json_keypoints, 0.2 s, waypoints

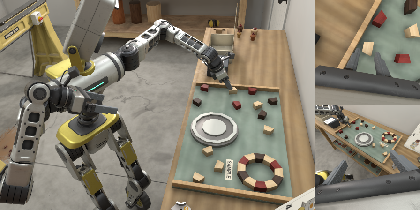R 302 -85 363, 33 79 -53, 95 -26 20, 110. L 330 607 64, 34 37 -86, 73 -68 0, 37. Base. Camera 945 -462 925, -57 53 -63, 72 69 -7
{"right": {"points": [262.6, -178.9, 426.0, 240.3, -67.5, 350.3, 363.2, -101.6, 375.7]}, "left": {"points": [289.7, 562.5, 167.6, 351.2, 587.8, 63.7, 309.6, 626.2, 63.9]}, "base": [0.0, 0.0, 0.000]}

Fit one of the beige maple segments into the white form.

{"right": {"points": [262.6, -178.9, 426.1, 240.2, -67.5, 350.4, 363.1, -101.5, 375.8]}, "left": {"points": [289.6, 563.2, 167.4, 351.3, 588.7, 63.7, 309.5, 626.9, 63.7]}}
